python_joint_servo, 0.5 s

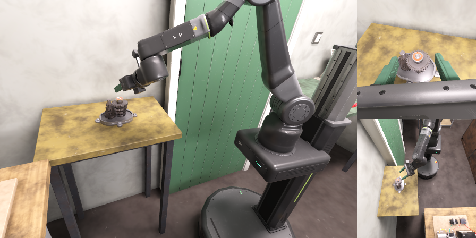R joints 16 40 76 112 -40 92, 651 -284 178, 39 -73 -56, -89 -46 0, 66. Torso joints 471. Base. Camera 697 499 508, -30 -80 -52, -95 30 9
arm.servo_j([0.282, 0.707, 1.319, 1.962, -0.702, 1.604])
arm.gripper.move(0.066)
torso.move(0.471)
base.move(0.000, 0.000, 0.000)

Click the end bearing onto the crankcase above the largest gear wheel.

arm.servo_j([0.254, 0.650, 1.351, 1.989, -0.734, 1.582])
arm.gripper.move(0.070)
